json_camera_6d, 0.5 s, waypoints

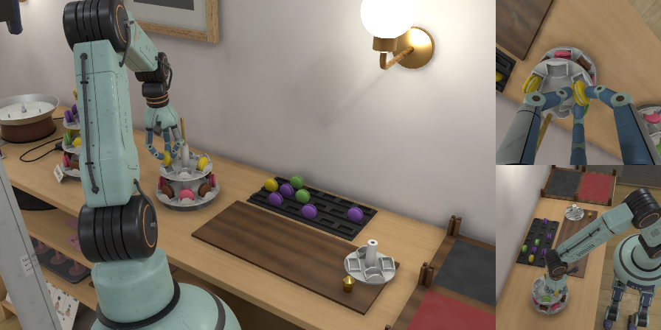R -226 -35 1410, 8 85 52, -89 -17 41, 22, tips 0 -18 147, 17 10 147, -16 10 146. Base. Camera 1656, -1 -88 -48
{"arm": {"position": [-0.226, -0.035, 1.410], "rotation": [-0.441, 0.494, -0.750, -0.894, -0.169, 0.415], "gripper": 0.022, "thumb": [0.000, -0.018, 0.147], "index": [0.017, 0.010, 0.147], "middle": [-0.016, 0.010, 0.146]}, "base": [0.000, 0.000, 0.000]}

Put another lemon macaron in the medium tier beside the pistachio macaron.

{"arm": {"position": [-0.225, -0.016, 1.421], "rotation": [-0.447, 0.493, -0.746, -0.891, -0.173, 0.420], "gripper": 0.008, "thumb": [0.000, -0.015, 0.145], "index": [0.011, 0.006, 0.144], "middle": [-0.012, 0.008, 0.144]}, "base": [0.000, 0.000, 0.001]}
